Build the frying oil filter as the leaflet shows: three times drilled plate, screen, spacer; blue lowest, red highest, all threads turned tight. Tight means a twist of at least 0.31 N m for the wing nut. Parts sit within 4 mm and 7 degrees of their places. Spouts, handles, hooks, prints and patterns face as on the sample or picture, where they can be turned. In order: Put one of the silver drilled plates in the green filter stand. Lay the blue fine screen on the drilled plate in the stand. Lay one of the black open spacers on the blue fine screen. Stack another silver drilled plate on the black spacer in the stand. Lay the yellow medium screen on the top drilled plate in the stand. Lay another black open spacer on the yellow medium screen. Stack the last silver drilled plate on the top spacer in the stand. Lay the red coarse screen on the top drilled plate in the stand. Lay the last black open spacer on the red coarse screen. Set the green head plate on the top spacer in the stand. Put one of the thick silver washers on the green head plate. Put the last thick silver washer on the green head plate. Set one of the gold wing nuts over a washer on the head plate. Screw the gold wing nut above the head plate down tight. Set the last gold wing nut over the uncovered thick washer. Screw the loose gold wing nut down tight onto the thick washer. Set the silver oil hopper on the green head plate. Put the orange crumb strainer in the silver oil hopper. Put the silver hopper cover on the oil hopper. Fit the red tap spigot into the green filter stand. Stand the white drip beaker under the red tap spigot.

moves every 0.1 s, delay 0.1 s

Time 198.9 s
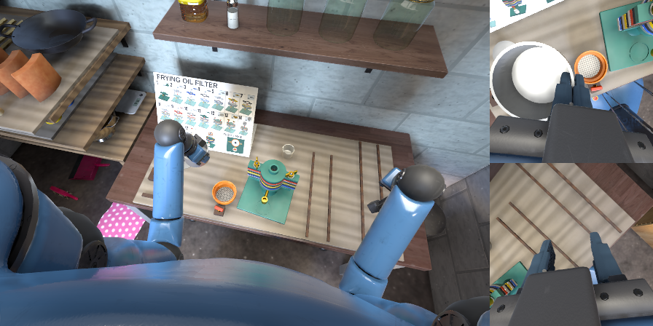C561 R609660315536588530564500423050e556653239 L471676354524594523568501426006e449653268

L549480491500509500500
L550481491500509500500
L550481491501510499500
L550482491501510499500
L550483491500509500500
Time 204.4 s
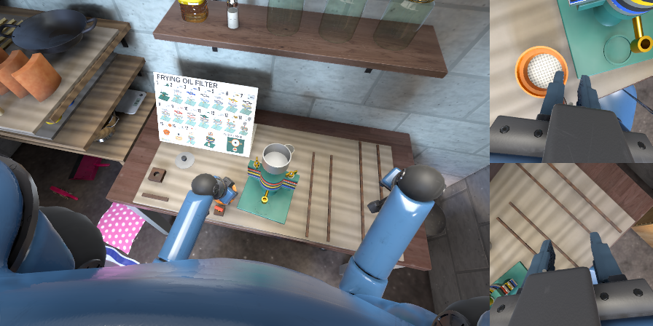C561 R609660315536588530564500423050e557653239 L487713335529591530571500430022e443652242

L499510501
L500503500500499500500
hold
hold
hold
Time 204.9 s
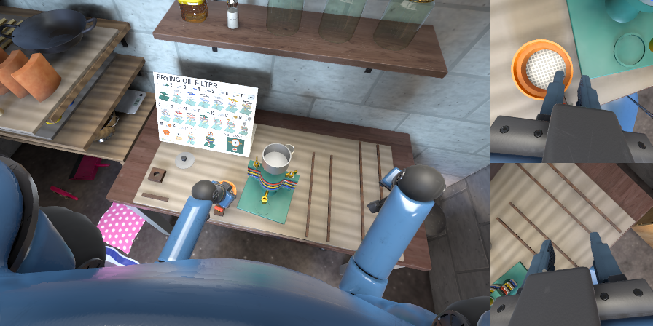C561 R609660315536588530564500423050e556653239 L486717335529591531574500432022e443652242

L503509502
L505519504
L504521504
L502519501
L501515500
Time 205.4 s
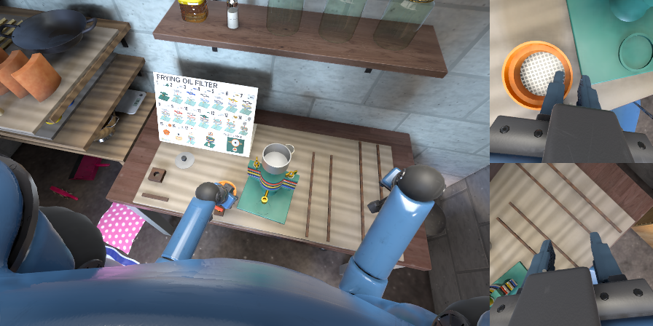C561 R609660315536588530564500423050e556653239 L488726336528591531574500432022e444653245

L500510500500500500478
L499506499
hold
hold
L500500500
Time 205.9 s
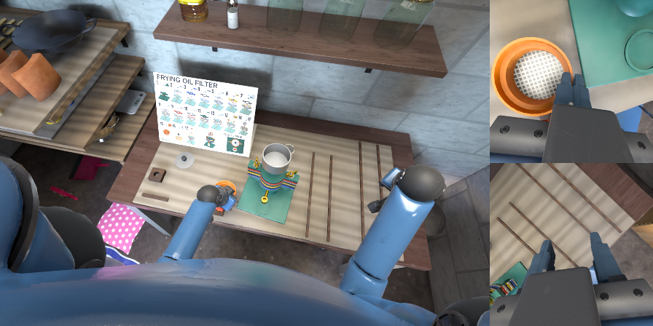C561 R609660315536588530564500423050e556653239 L488729336528591531574500432004e444653246

hold
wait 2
L500498500
L500493500
L500485500
L501476501
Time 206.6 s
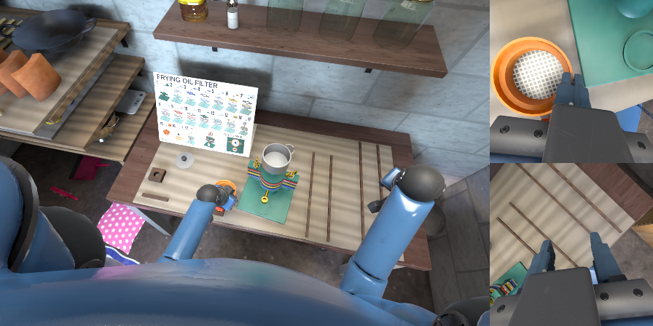C561 R609660315536588530564500423050e556653239 L488726336528591531574500432003e444653245

L502468501500501500500
L503459502501502500500
L504452504501502500500
L506450504500502500500
L508449504500502500500
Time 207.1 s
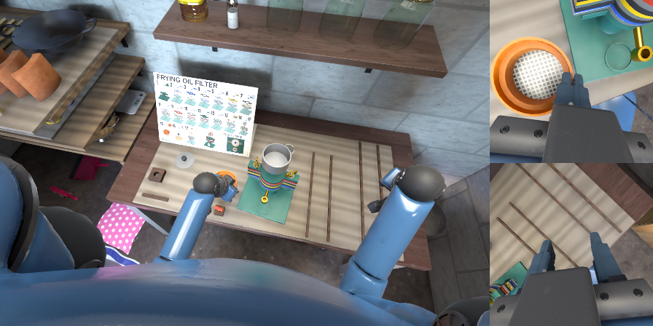C561 R609660315536588530564500423050e556653239 L490703338529591531572500430003e444653245

L511449504500502500500
L513449504500502500500
L516451503500502500500
L518451502500502500500
L521452502501502500500
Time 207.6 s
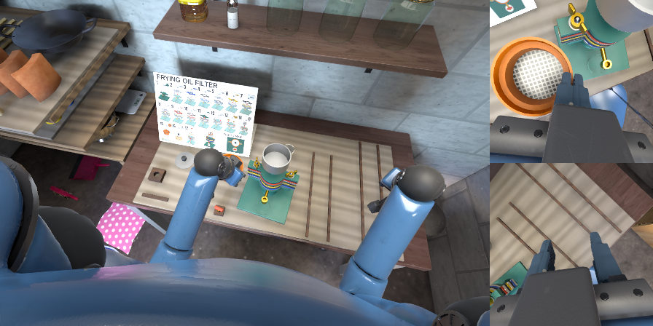C561 R609660315536588530564500423050e556653239 L497675339530590530569501428003e448654256

L524453502501502500500
L528457502500503500500
L533461503500503500500
L541473504500503500500
L548486504499503500500
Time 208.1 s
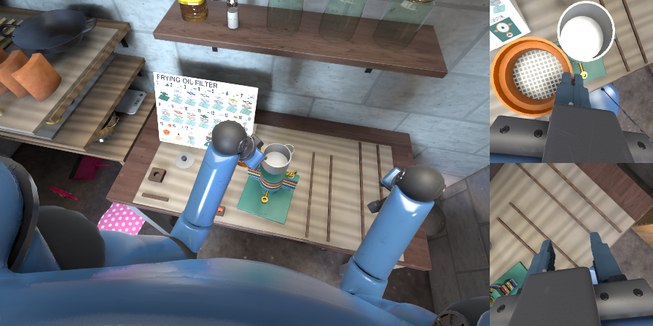C561 R609660315536588530564500423050e556653239 L515653340531590529566502425003e461651273

L547495504499502499500
L542501503499502499500
L531503502
L519503502500501500500
L509502501
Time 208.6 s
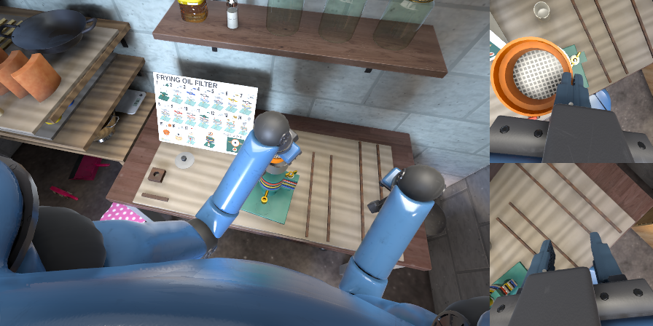C561 R609660315536588530564500423050e556653239 L535653341532591527563500422003e471647280

hold
hold
hold
hold
hold
L500504500499500499500
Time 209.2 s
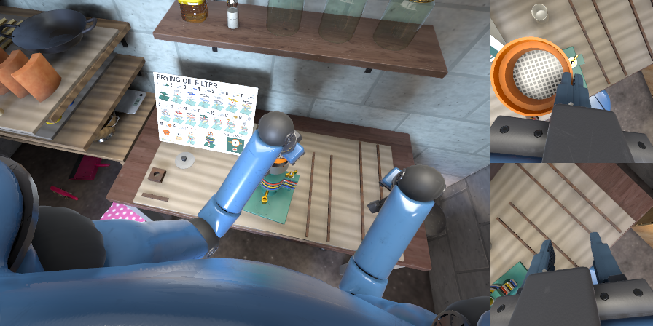C561 R609660315536588530564500423050e556653239 L535653341532591527563500422003e471647280

L499508500498501498500
L499508500
L500507500
L500507500
L500507499
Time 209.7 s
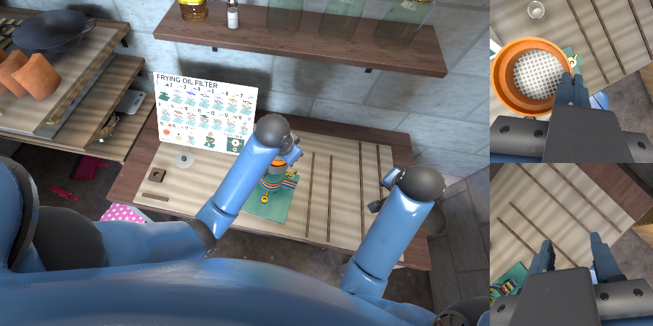C561 R609660315536588530564500423050e557653239 L535657342534591524562498422003e470648279

L500504499
L500501500
hold
hold
L500504500
L500509499
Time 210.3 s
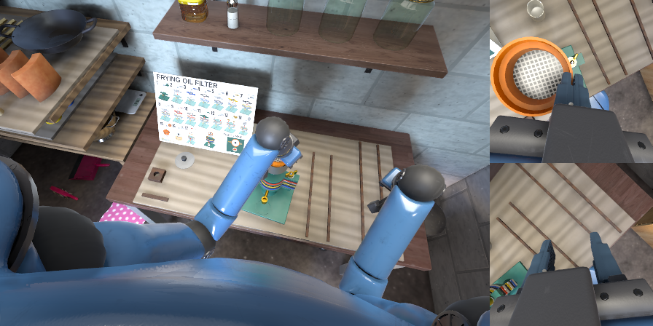C561 R609660315536588530564500423050e556653239 L535659342534591525562498422003e469649278

L499510499
L499509499500500500513
L500506500
L500502500
L500500500
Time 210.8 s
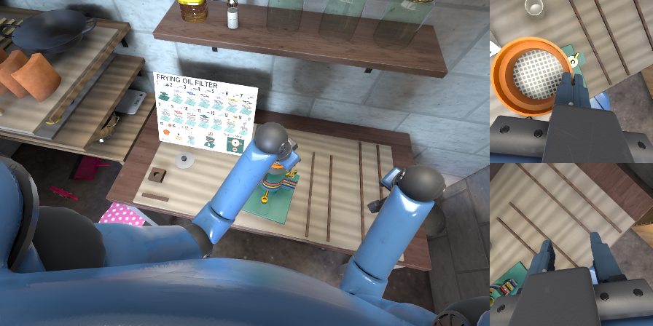C561 R609660315536588530564500423050e556653239 L535664341534591524562498422004e467649277

hold
hold
L499498499
L496491497
L493483495
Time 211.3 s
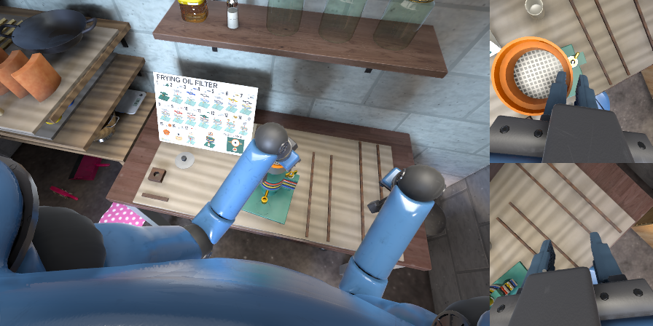C561 R609660315536588530564500423050e556653239 L535662341534591525562498422016e467649276

L490477495500499500500
L484477496500497500526
L471488502500495500500
L458501510501494499500
L452511515501494499500
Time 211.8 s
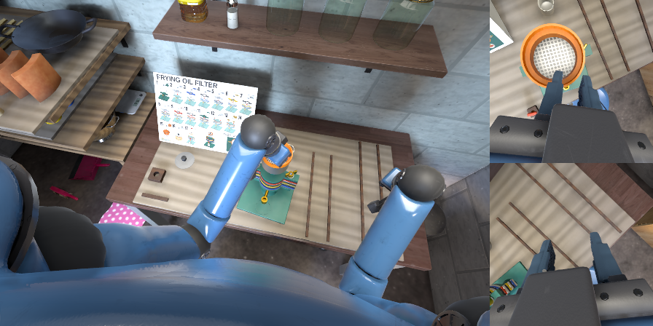C561 R609660315536588530564500423050e556653239 L521654342533590528567498426039e463650276

L452518518501494500500
L454523519501494500500
L456526519501495500500
L458528520501495500500
L458528521501494500500
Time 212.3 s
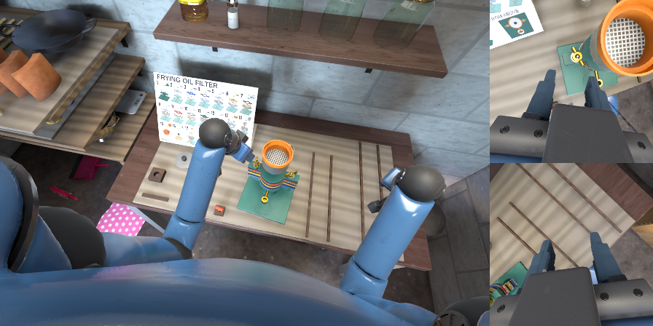C561 R609660315536588530564500423050e556653239 L496667353531589532575498433042e453653268

L458528521501494500500
L458529520501495500500
L458529520502495500500
L459529521502494500500
L459530521501494501500
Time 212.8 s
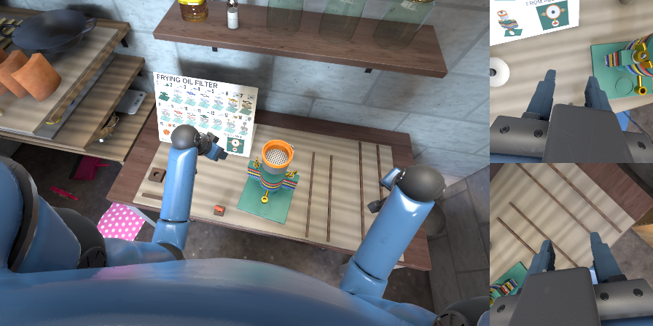C561 R609660315536588530564500423050e557653239 L473683365529588537581498442042e449653266

L459529520501495501500
L458529521501495500500
L458529521501494500500
L459529521501494500500
L459530521502495500500
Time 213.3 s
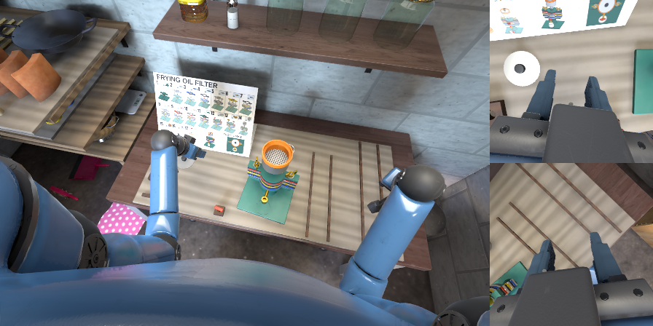C561 R609660315536588530564500423050e556653239 L450700376525588541587498450042e446652273

L460531520502495501500
L462532519501494501500
L467533517501494500500
L474532514501495500500
L484527508501496501500
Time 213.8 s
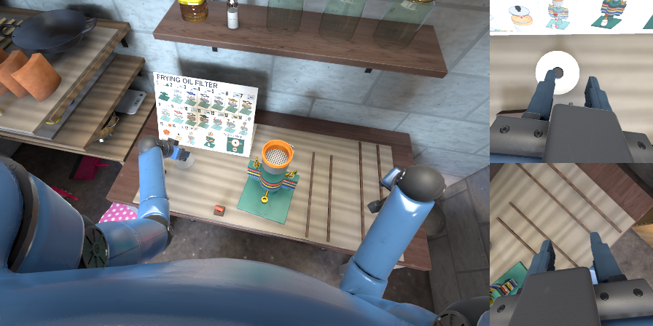C561 R609660315536588530564500423050e556653239 L431718386521587545591499459042e440649285

L493519504501497501500
L498509501
L500502500
hold
hold
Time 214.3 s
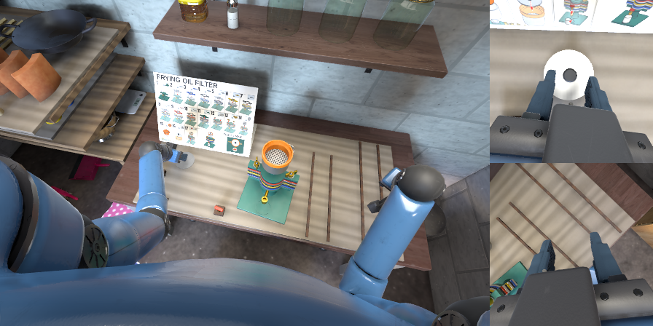C561 R609660315536588530564500423050e556653239 L429724387519587546592500461042e439648287

L503509506
L504518510
L503520508
L502520504
L501516501
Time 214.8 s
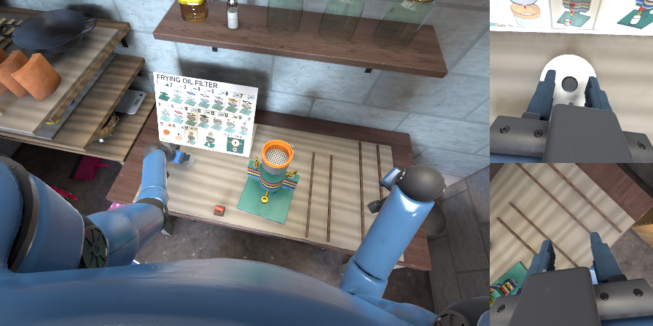C561 R609660315536588530564500423050e556653239 L430732390519587546592500461042e438644295

L500511499500500500460
L500506499500499500460
L500502500500500500460
hold
L500500500500500500470
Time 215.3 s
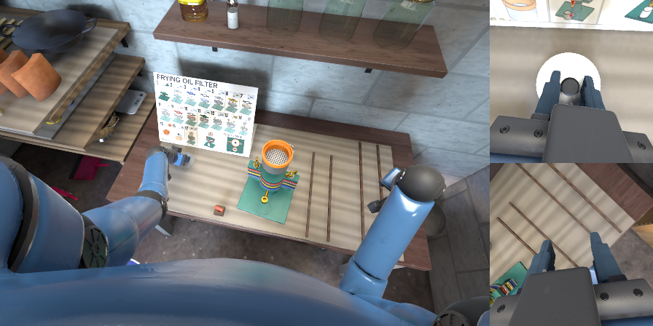C561 R609660315536588530564500423050e556653239 L430736391519587546592500461023e437643298

hold
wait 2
L500499500
L500493499
L501484499
L505476498
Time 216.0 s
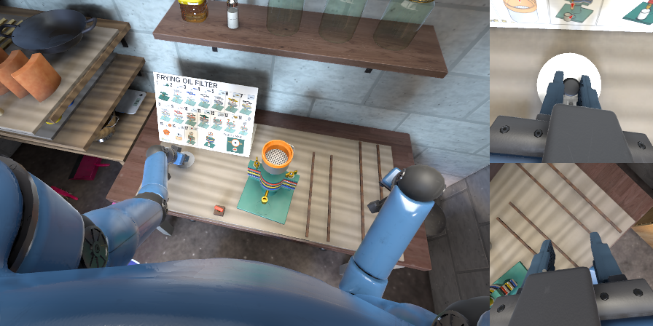C561 R609660315536588530564500423050e557653239 L431733390519587546592500462022e438645294

L511469496500501500500
L520463493500502500500
L528461490
L533462488500502499500
L535463487500502499500
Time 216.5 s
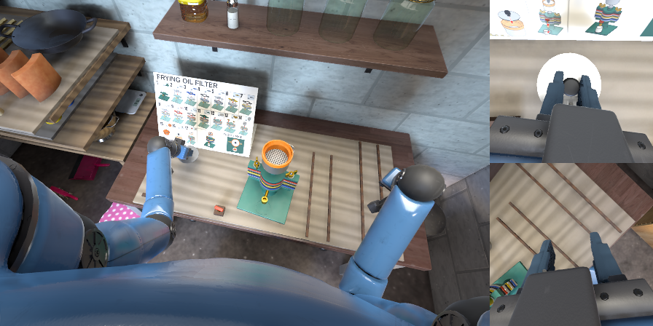C561 R609660315536588530564500423050e556653239 L442713386520587546591500459022e444650281

L536464487500502500500
L536464487500502500500
L536465487500502499500
L537465487500502499500
L537465487
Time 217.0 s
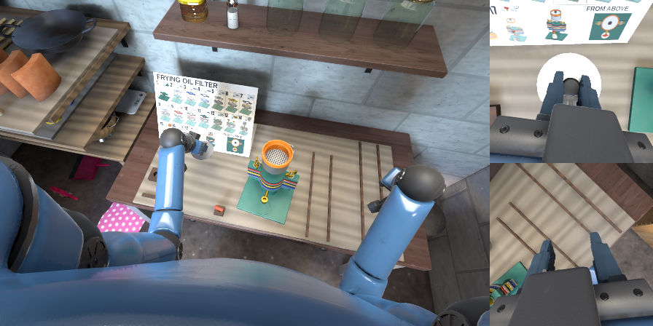C561 R609660315536588530564500423050e556653239 L462693378521587545590500457022e448652272

L537465487500502499500
L537465487
L536465487500502500500
L536465487500502500500
L537465487499502499500
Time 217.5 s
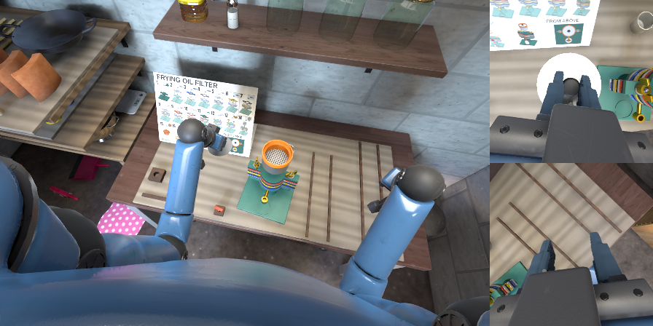C561 R609660315536588530564500423050e556653239 L482673370523586545589500454022e452652271

L538466487499502499500
L538468487500502500500
L540471485500502500500
L542474484500502499500
L544482483500502499500
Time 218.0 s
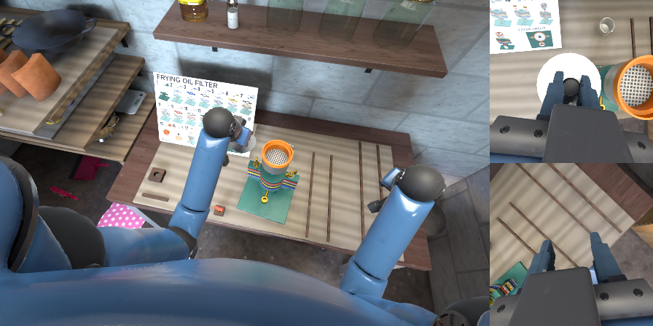C561 R609660315536588530564500423050e556653239 L504657361525586544587500451022e459651277

L546491482500502500500
L544498483500502500500
L539502485500502500500
L528504488
L518503492
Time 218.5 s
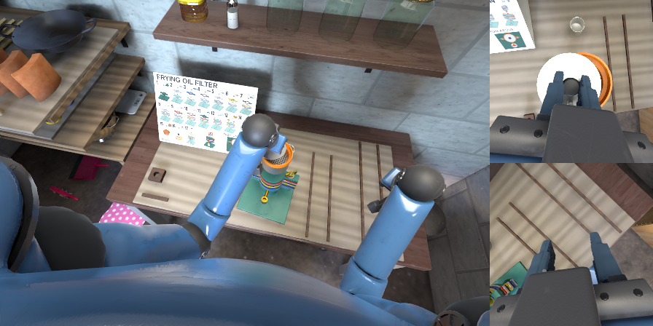C561 R609660315536588530564500423050e556653239 L525655352525587543586500449022e466649277

L509501497
hold
hold
hold
hold
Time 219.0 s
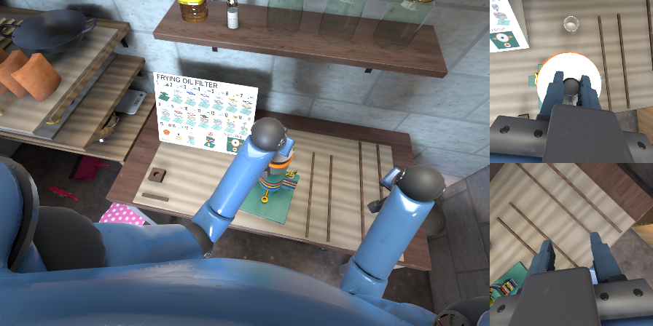C561 R609660315536588530564500423050e556653239 L528656352526586543586500449022e467649277

L500505500
L500509501
L500508501
L500506500500501500500
L500506499
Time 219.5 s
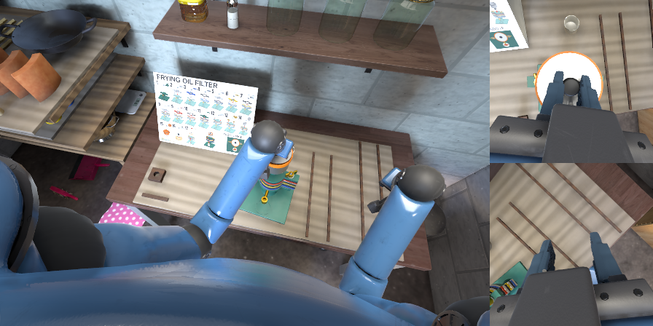C561 R609660315536588530564500423050e556653239 L528659352526587543586500448022e466650276

L500506499
L500505499
L500504500
hold
hold
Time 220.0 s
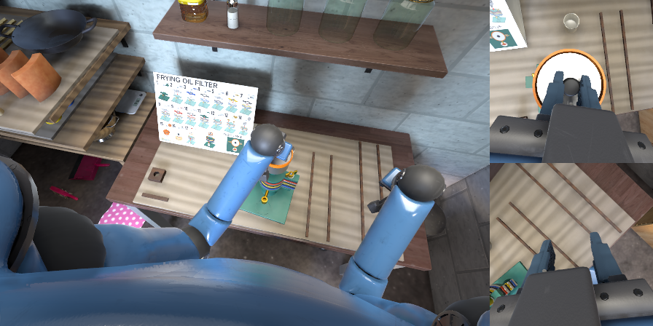C561 R609660315536588530564500423050e556653239 L528662352526587543585500448022e465650275

hold
L500500499500500500516
L500501499
hold
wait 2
L499498500
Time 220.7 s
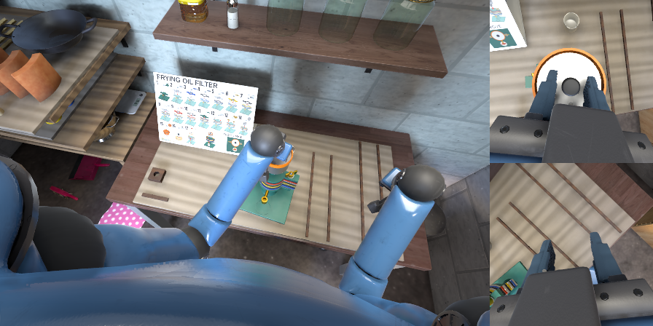C561 R609660315536588530564500423050e556653239 L528662352526587543585500448038e465650275

L497491496
L495483491
L492479487499499501500
L487480484498499501516
L475496480497499502500
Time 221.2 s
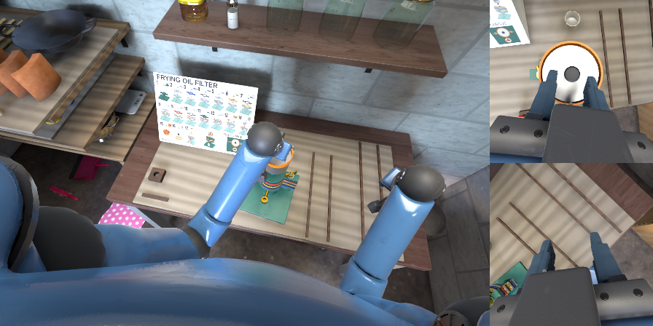C561 R609660315536588530564500423050e556653239 L524654346525587542586500449038e465650275

L464515477495499503500
L461529479495498502500
L462537482496498502500
L464541485496499502500
L467543487496499502500
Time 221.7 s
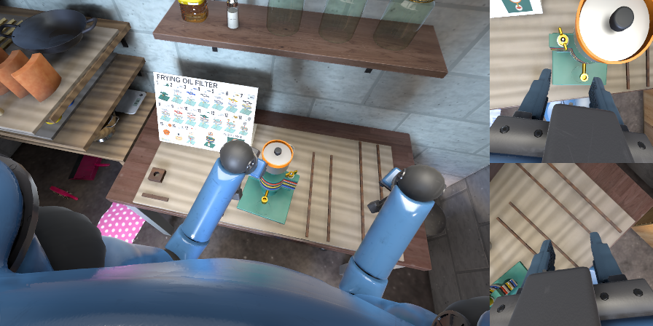C561 R609660315536588530564500423050e557653239 L504670336521591535587499451054e450654259

L468544489497498503500
L468545490497498502500
L469545489496499502500
L469545489496499502500
L469545490497499502500
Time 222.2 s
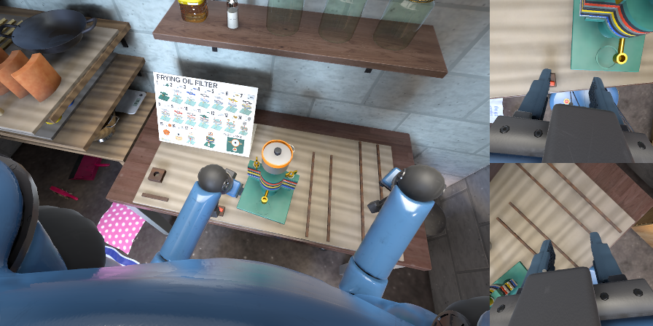C561 R609660315536588530564500423050e556653239 L486695331516594529588499453054e441652243

L471546491497498502500
L475544492497498502500
L481541493497499502500
L489532496497499502500
L495521498
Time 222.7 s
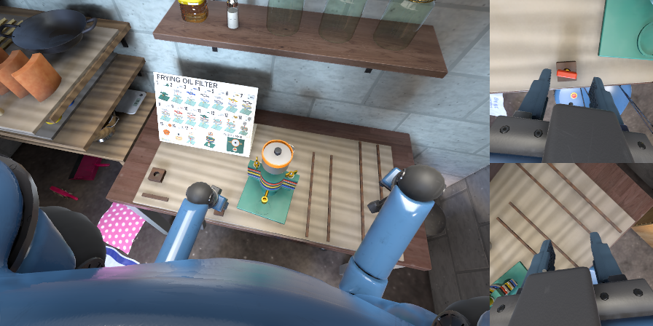C561 R609660315536588530564500423050e556653239 L474718327512596523590499455054e442652238

L498510500
hold
hold
hold
hold
L500510499
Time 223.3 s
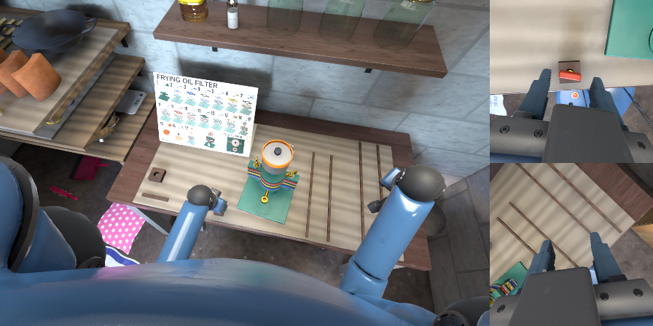C561 R609660315536588530564500423050e556653239 L473720327512597523590500456054e442652238

L500520499
L500522500
L500519501
L500514500
L500510500500500500460
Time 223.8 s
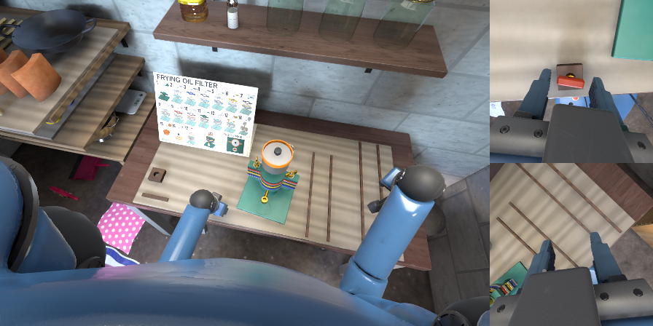C561 R609660315536588530564500423050e556653239 L473731327512597523590500456054e443652240

L500506500500500500460
L500502500500500500460
hold
hold
L500500500500500500461
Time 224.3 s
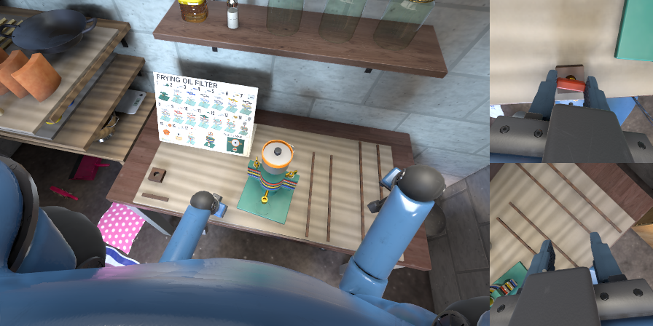C561 R609660315536588530564500423050e556653239 L473733327512597523590500456037e443652240

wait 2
L500499500
L500493500
L500487500
L500484500
L501482500
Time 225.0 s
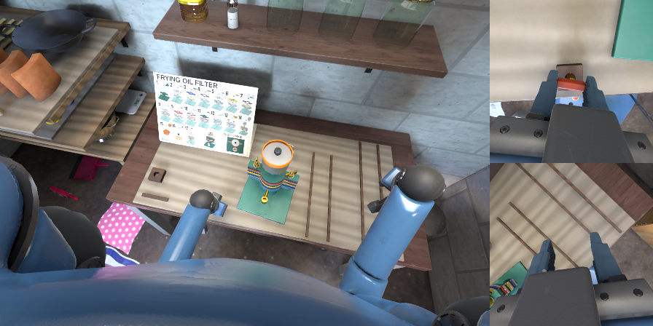C561 R609660315536588530564500423050e556653239 L473728327512597523590500456037e442652239

L506478500500499500500
L514474501500498500500
L527472502500498500500
L537472504500498500500
L543475504499498500500
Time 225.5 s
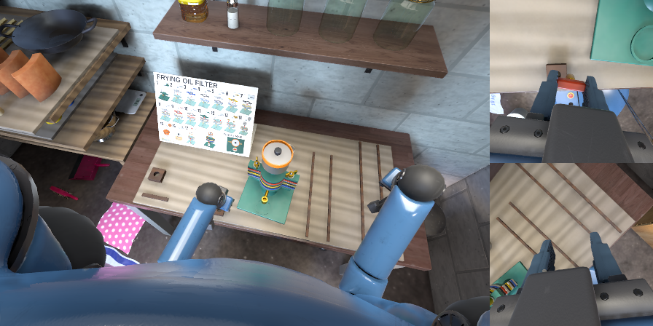C561 R609660315536588530564500423050e557653239 L485714328511597524591500459037e441652243

L546478504499498500500
L547481504500498500500
L546484504500498499500
L543488504500498499500
L539493503500498500500
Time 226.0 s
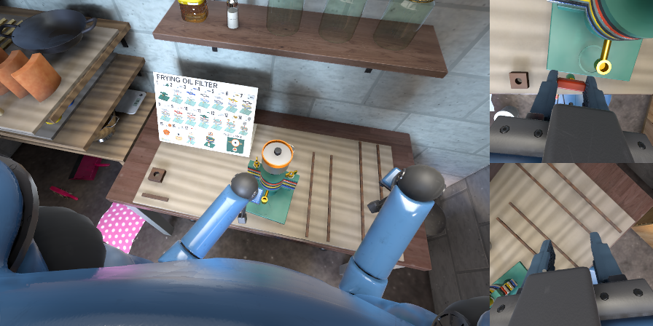C561 R609660315536588530564500423050e556653239 L510704329509597524593500463037e449654257

L529498502
L519501501
L509501501
L502500500500500499500
hold
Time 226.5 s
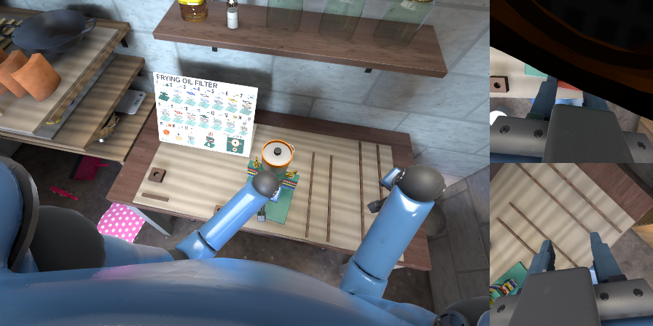C561 R609660315536588530564500423050e556653239 L519704330509597524593500464037e454653262

hold
L500504500
L500508499499499500500
L500508499
L500505500
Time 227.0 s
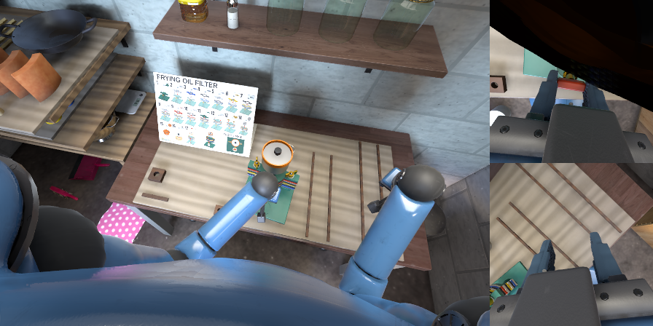C561 R609660315536588530564500423050e556653239 L519707329509597523593500464037e454653262

L500504500
L500504500
L500504500
L500505500
hold
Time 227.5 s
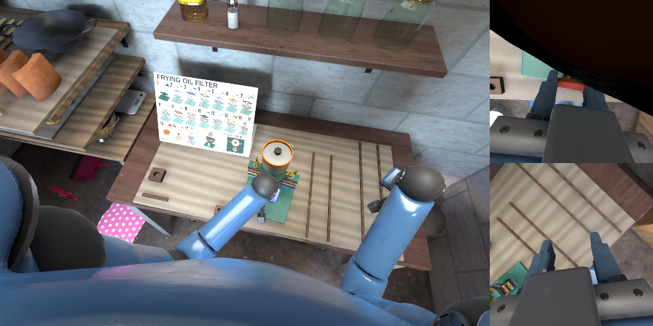C561 R609660315536588530564500423050e557653239 L519708330509597524593500465037e455653263

hold
hold
L500506500
L500509500
L500510500
L500511500
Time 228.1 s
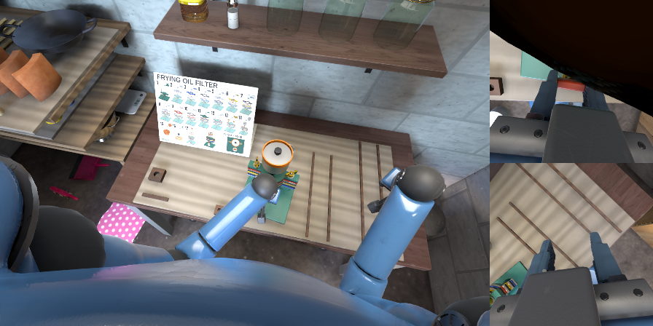C561 R609660315536588530564500423050e557653240 L519710330509597524594500465037e455653263

L500511500
L500510500
hold
hold
L500503500
L500501500500500501513
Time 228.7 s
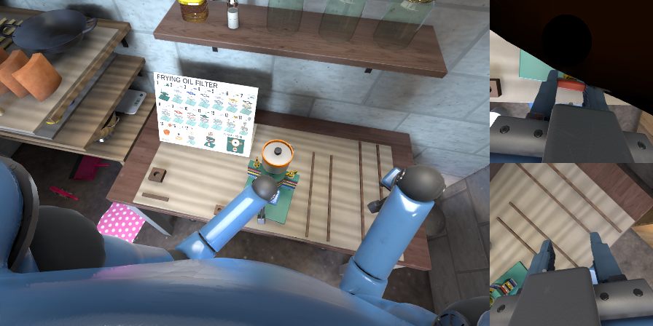C561 R609660315536588530564500423050e557653240 L519712330509597524594500465037e455653263

hold
hold
hold
hold
hold
